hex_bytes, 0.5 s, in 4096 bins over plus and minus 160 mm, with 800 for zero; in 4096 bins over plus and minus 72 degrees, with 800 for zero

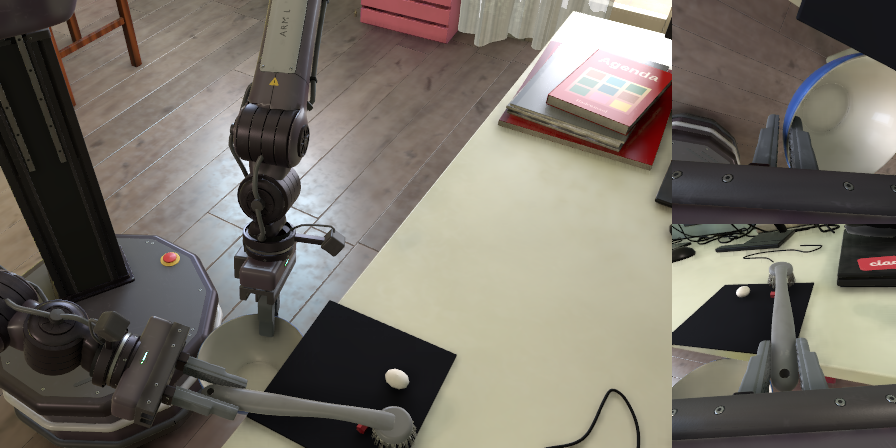R -121 675 410, 93 31 -18, -21 7 -98, 24. L -96 755 577, -5 96 -28, -21 -28 -94, 10. Camera 1474, 0 70 72, 100 0 0

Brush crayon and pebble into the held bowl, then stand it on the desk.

72B77B6AF80A8197FAFFF8D58E183F800800800FF8
